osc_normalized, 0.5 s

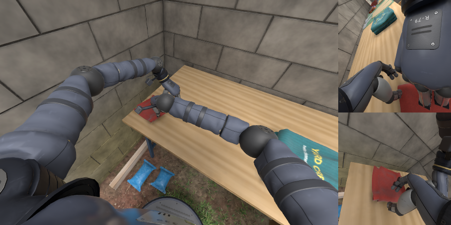R 529 226 867, 9 7 -99, 79 60 11, 36, tips 15 21 124, 24 72 125, 6 73 125, -10 41 66, -21 39 59. L 621 177 866, 1 10 -100, 9 99 10, 36, tips 15 -21 124, 24 -72 125, 6 -72 125, -10 -40 66, -22 -39 59. Base. Head 18 50. Camera 124 24 1393, 61 20 -77, 31 -95 0

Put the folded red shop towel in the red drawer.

[0.004, 0.017, -0.236, -0.006, 0.009, 0.022, 0.25, 0.000, 0.000, 0.000, 0.000, 0.000, 0.000, 0.000, 0.000, 0.000, 0.000, 0.000, 0.000, 0.000, 0.000, 0.000, 0.002, 0.019, -0.236, 0.031, -0.005, 0.000, 0.25, 0.000, 0.000, 0.000, 0.000, 0.000, 0.000, 0.000, 0.000, 0.000, 0.000, 0.000, 0.000, 0.000, 0.000, 0.000, 0.000, 0.000, 0.000, 0.000, 0.000]
